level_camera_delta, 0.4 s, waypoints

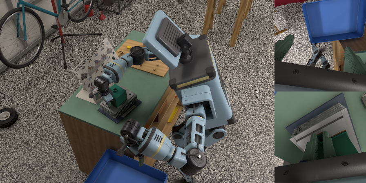R -235 1299 1202, 8 99 9, -54 -3 84, 13. L -62 1142 713, 0 100 0, -66 0 75, 110. Base. Camera 1399, -3 70 71, 100 4 0

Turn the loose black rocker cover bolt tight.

R503500498492400491500 L500500500
